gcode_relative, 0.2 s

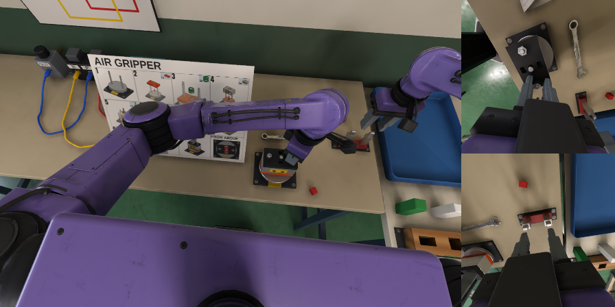R 484 -361 132, 0 0 -100, 0 -100 0, 38. L 370 -140 119, 0 0 -100, 87 -50 0, 22. Base. Head 6 66. Camera 110 6 679, 41 4 -91, 10 -99 0

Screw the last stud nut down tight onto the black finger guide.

T2 G91 G1 X0.2 Y0.1 Z0.3 A0.0 B0.0 C0.9 S26.9
